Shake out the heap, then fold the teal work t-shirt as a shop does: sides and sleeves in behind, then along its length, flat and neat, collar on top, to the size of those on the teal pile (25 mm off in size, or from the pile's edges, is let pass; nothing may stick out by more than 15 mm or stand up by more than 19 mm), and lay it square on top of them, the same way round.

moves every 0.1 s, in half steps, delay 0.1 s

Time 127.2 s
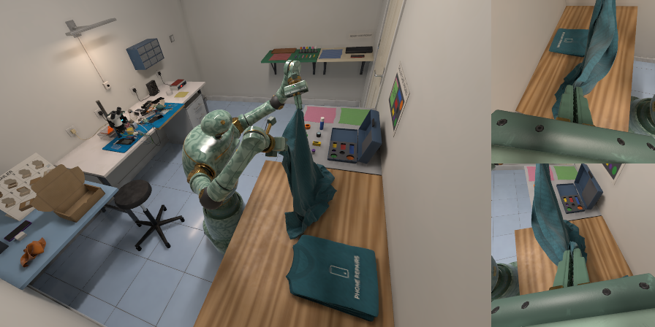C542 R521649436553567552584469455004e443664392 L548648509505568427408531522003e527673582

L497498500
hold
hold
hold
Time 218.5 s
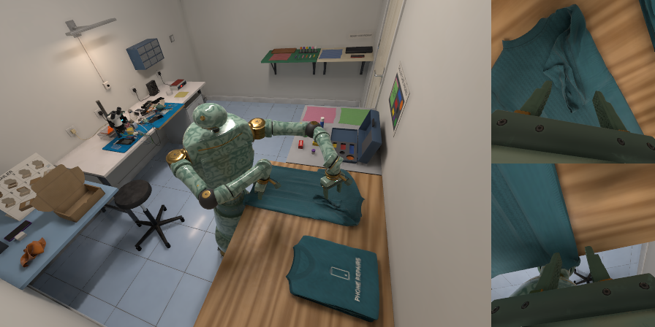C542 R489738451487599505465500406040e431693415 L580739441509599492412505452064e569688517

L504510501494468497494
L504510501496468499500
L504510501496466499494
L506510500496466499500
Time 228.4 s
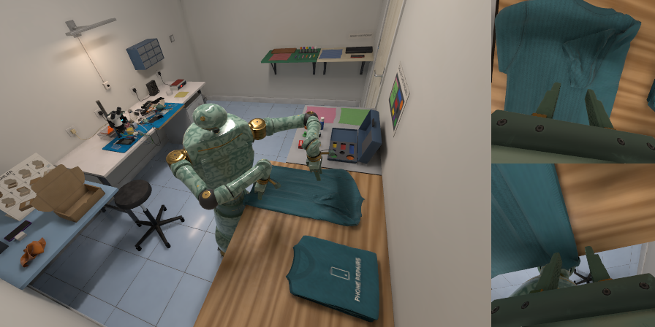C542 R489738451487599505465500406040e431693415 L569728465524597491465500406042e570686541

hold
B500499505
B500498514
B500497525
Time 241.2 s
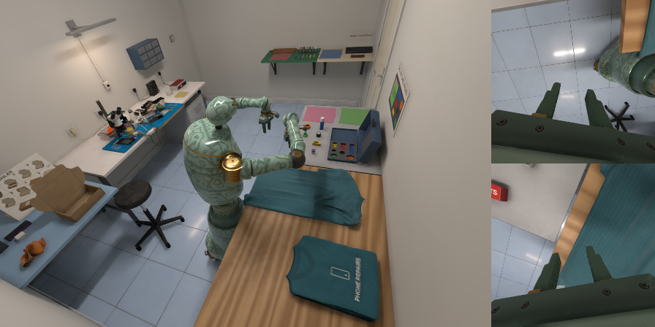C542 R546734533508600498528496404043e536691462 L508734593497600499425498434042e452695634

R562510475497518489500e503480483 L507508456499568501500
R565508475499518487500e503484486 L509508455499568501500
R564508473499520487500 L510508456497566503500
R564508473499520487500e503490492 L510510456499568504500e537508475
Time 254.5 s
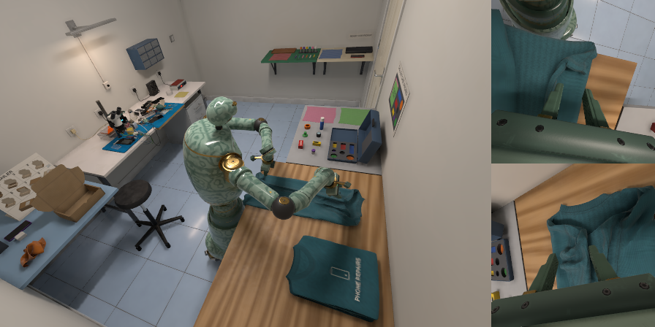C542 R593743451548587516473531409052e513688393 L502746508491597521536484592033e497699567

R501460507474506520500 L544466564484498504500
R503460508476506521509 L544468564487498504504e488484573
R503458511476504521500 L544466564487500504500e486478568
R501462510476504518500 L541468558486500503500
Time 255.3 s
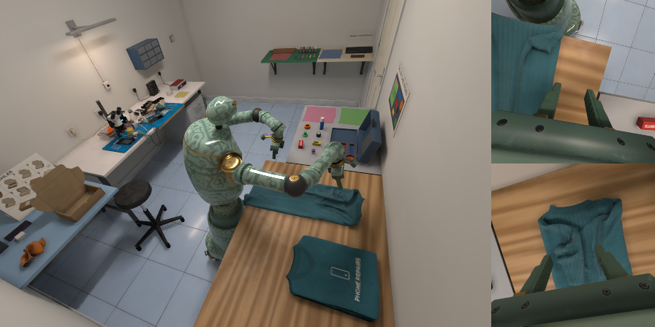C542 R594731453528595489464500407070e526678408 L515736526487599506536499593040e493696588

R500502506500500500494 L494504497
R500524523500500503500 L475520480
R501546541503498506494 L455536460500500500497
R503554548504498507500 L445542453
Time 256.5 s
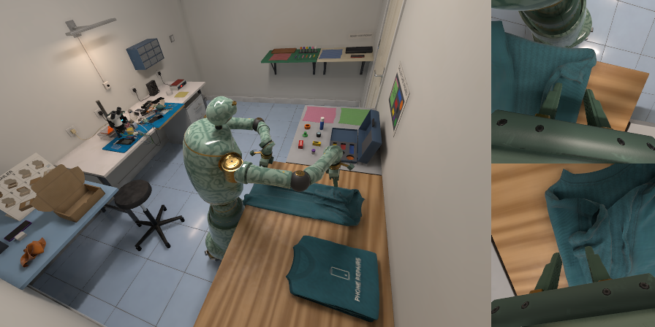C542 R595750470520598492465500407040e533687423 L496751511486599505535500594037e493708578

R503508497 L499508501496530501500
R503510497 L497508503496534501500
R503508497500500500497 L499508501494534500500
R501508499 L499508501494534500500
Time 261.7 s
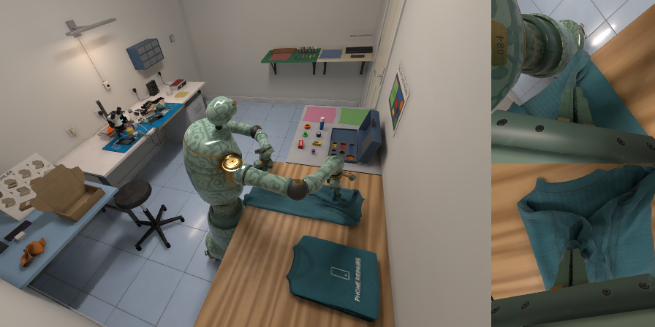C542 R592755455520598493465501406002e527689411 L487761510471596503592528528003e487722578

R490502476520498492500 L489502497e494510497
R492508480525496492500 L489504497
R493508482527498490500 L490504499500500500500
R493506482527498490500 L492504497
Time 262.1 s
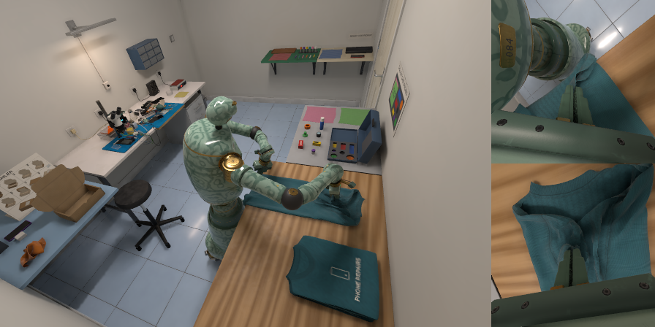C542 R590756450526596511467519408002e519691400 L485762509469595503592529528003e486724577

R493506482527496490500 L492504497
R492506480527496490500 L492504497
R492508480524498490500 L492504497
R492512480516500493500 L490506499
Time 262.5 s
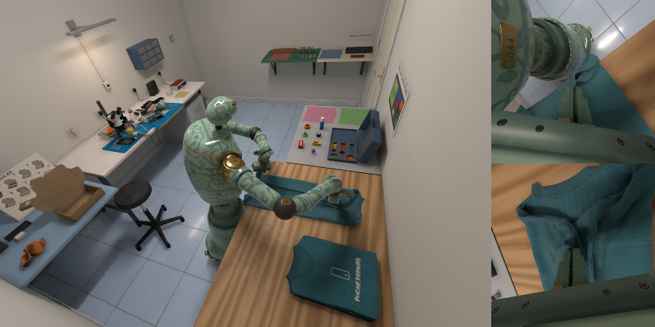C542 R589758446532590530471539413002e511693391 L484763509469595503591529528003e486725577

R490518482 L490510499
R490520482 L492510497
R492520483 L492510497
R494512489
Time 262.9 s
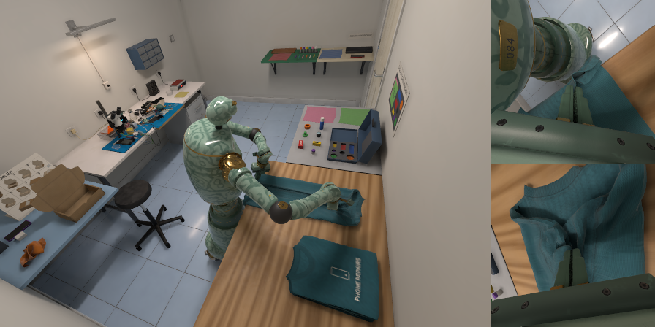C542 R587762442533589532471542414002e508694389 L482765508469595503591529528003e485727576

hold
hold
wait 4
R497500497 L499500499500500500510
R496500496500498500500 L499500499500500500514
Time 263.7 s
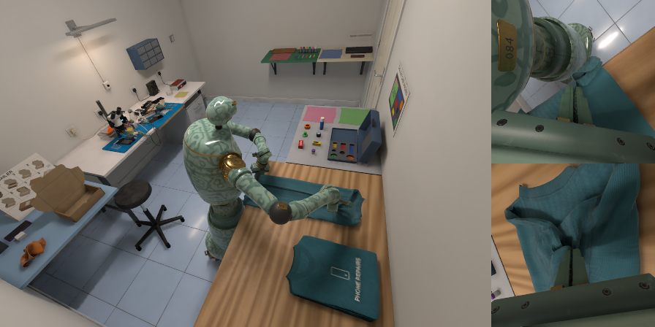C542 R587763442533589532471542414002e507694389 L482766508469595503591529528005e484727576

R493498496
R493498496 L499498501500500500509
R494500494
R494500494499500501500 L497500500
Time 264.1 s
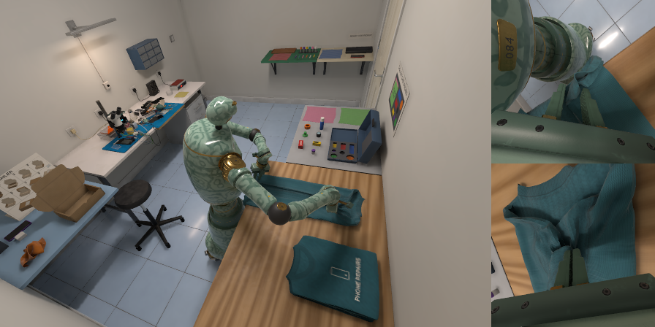C542 R586763440533589532472542414002e506694388 L481765508469595503591529528026e485727576

R496500496 L489500497
R496500496 L480500494
R494500494 L476500493
R494500494 L476500493
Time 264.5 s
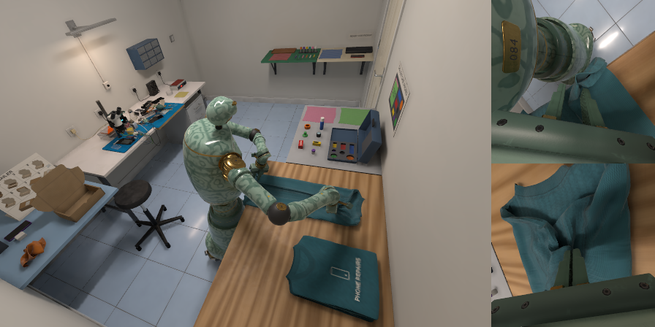C542 R585763439532589532472541413002e506693387 L479766507469595503591529528026e484727576

R496500496 L477502494
R496502496 L479498496
R496502496 L493482504
R496500496 L508464514
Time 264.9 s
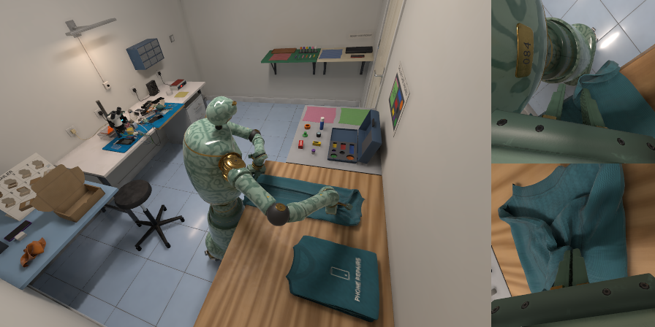C542 R584764438532589532472541413002e505693387 L474765506469595503592529528026e485726575

R497500497 L515458518
R497502497 L514460517
L508476511
L501492504501498501500
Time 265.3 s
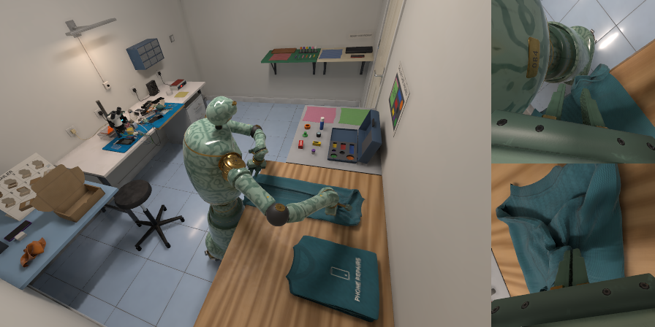C542 R583764437532589532472541413002e504693386 L477757510469595503592529528026e488719579

L500498500
L500500500500500500500e497506497
L500500500
hold
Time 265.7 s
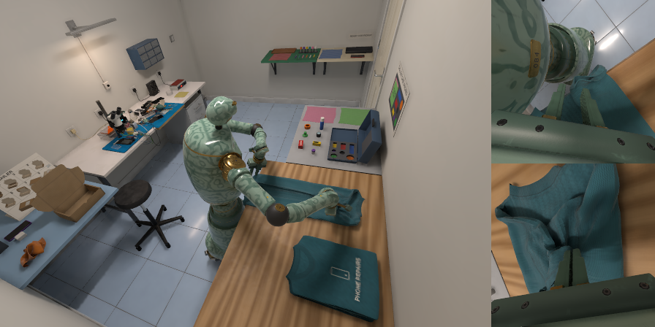C542 R583764437532589532472541413002e504693386 L477757510468595503591530528026e488720579

hold
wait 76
R500498500500500500510
R500498500500500500507
hold
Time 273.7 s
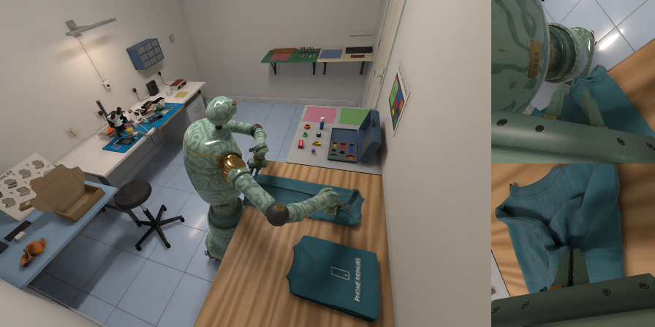C542 R584764437532589532472541413009e505693386 L477757510468595503591530528026e488720579

hold
R497498500499500499508
hold
hold
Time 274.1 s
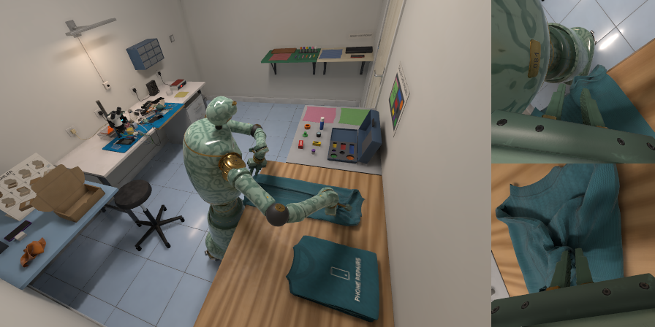C542 R583764437532589531472541413016e504693386 L477757510468595503591530528026e488720579

R500500500
R500500500500500500508
hold
hold
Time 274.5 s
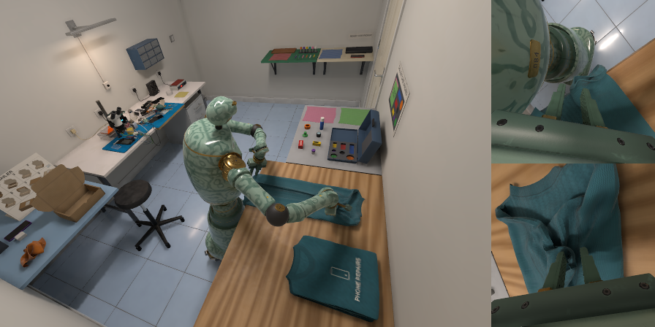C542 R583764437532589531472541413024e504693386 L477757510468595503591530528026e488720579

R494498494
R492498489
R489500486501500499500
R489500486
R489500486
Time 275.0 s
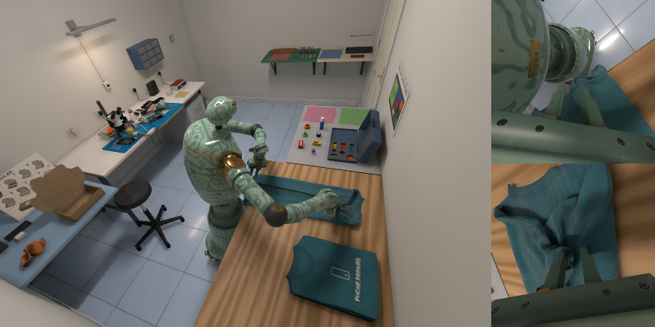C542 R582764435533589532472541413024e502692384 L477757510468595503591530528026e488720579

R489496486
R490478493
R490456501
R491446506
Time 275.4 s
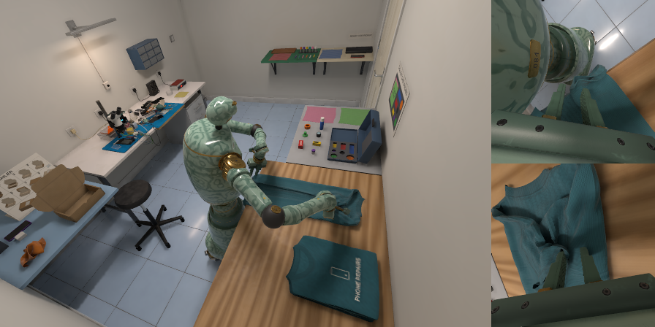C542 R580761433533589532472541413024e499690382 L477757510468595503591530528026e488720579

R491446511
R493452535497500506500
R495458564493500513500
R498462578490500516500
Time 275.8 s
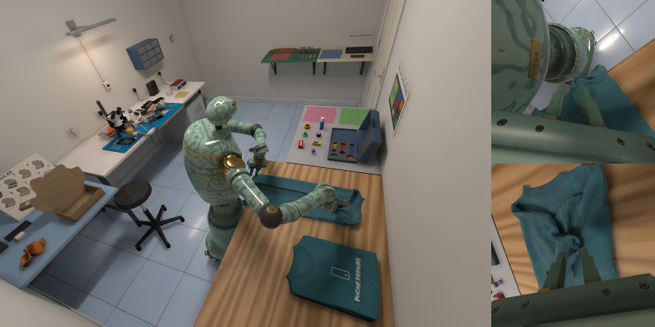C542 R578750438530590530471539413024e502689384 L477757510468595503591530528026e488720579

R497462579490500516500
R495462578489498514500e558494547
R497464574490498513500e556490551
R498476549494500508500e538490536
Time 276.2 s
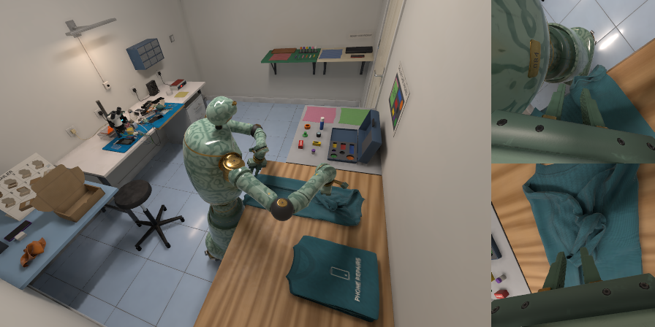C542 R577742456520595523468528410024e514688394 L477757510468595503591530528026e488720579

hold
hold
hold
R501506504497486500504
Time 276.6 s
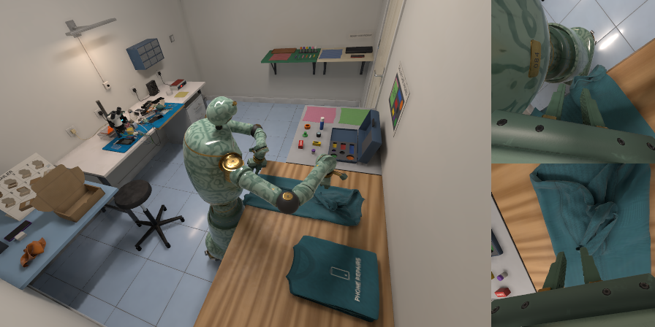C542 R577740459518596521467526409024e516688396 L477757510468595503591530528026e488720579

R507514507493474499508
R507518507492468500500
R507518507492468500504
R508516506492470497500
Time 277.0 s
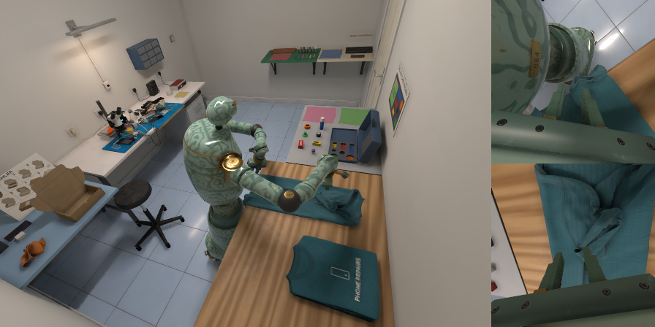C542 R579743461514597519485521403036e519688399 L478757510468595503591530528026e488720579

R507516507492470497504
R507516507493470499500
R508518506493468499504
R508518506492468497500
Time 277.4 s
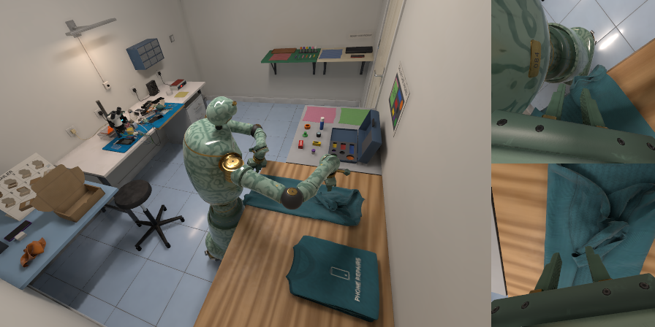C542 R581747462511598516508515401044e522689403 L477757510468595503591530528026e488720579

R507516507492470497504
R507516507490470499500
R508516506492470500504
R508516506493470499500
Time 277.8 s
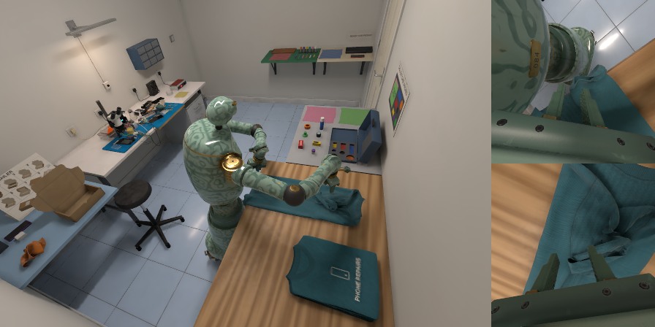C542 R583751464509599511532508406052e525689408 L477757510468595503591530528026e488720579

R507518504493472499500
R503526503496482499500
R499532499
R494536497
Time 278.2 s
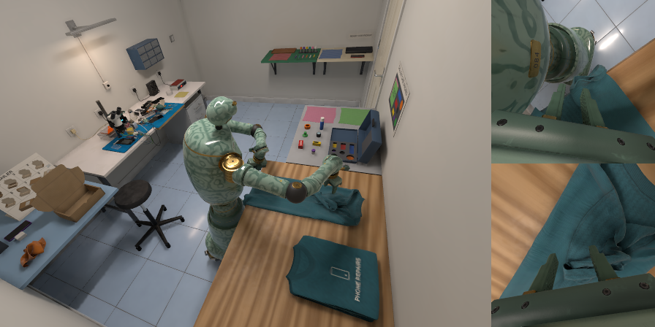C542 R584756464508599508548504412052e527691410 L477757510468595503591530528026e488720579

R494538497
R496538499499500499500
R494534497
R484520490
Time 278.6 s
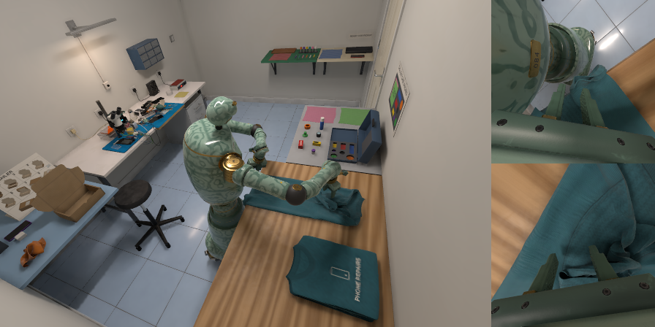C542 R583765464508599508547503412052e526695410 L477757510468595503591530528026e488720579

R476504484
R470498481
R470500481
R472500483
